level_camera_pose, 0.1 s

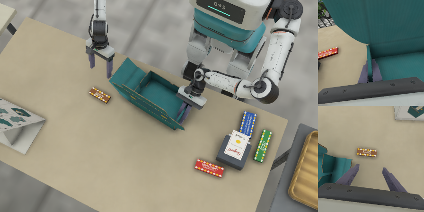R -384 1393 706, -19 94 -28, -83 0 56, 90. L -18 1471 459, -44 65 -63, -82 -1 57, 9. Base. Camera 2275, -7 94 35, 100 7 0
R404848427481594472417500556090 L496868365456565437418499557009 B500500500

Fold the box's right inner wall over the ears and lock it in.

R409853423481594472417500556090 L496871364455560434418500557007
